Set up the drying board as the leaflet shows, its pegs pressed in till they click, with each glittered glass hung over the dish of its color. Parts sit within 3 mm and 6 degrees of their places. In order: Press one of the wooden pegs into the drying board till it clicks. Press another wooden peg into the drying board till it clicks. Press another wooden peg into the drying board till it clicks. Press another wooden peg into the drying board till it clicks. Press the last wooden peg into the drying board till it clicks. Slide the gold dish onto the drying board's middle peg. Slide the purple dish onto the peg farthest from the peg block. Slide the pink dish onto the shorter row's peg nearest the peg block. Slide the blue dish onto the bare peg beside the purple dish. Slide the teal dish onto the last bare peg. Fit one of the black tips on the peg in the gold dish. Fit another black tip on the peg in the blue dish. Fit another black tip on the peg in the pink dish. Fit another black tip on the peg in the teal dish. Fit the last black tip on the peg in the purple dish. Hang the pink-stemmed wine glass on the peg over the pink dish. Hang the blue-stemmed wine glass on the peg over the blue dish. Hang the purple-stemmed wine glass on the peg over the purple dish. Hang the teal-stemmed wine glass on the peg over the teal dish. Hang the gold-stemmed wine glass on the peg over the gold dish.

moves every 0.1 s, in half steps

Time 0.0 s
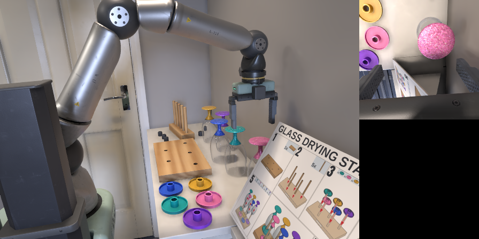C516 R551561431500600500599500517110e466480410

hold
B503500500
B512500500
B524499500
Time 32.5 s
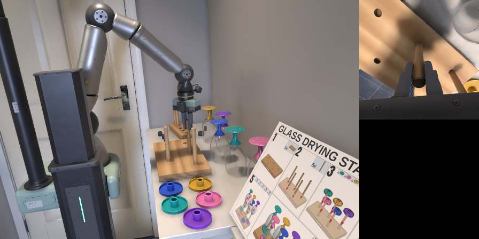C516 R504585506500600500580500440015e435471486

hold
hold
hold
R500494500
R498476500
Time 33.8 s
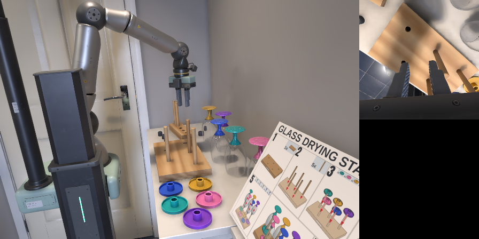C516 R501564527500600500580500440029e428470487

R485506605
R485506605
R487506605
R487506605
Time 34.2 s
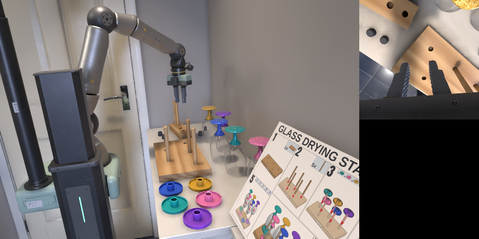C516 R498565548500600499580500440029e433473497

R487506605e531524545
R485506605
R488508603
R485508605
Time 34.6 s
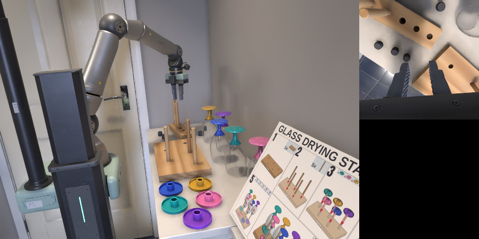C516 R495567574500600499580500440029e440479508

R488510603
R487512597
R489516583
R493520556
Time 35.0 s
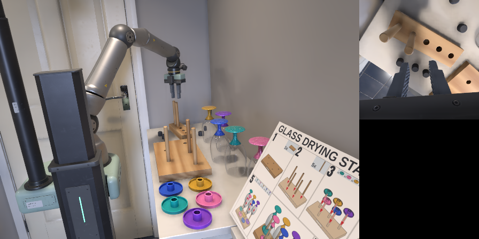C516 R492569596500600499580500440029e444488522

R498518528
R498510510
hold
hold
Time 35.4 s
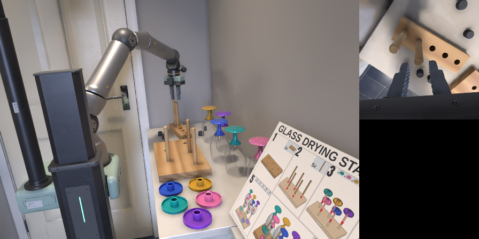C516 R491572599500600500580500440029e445490525

hold
R500516500
R500532500
R500546500
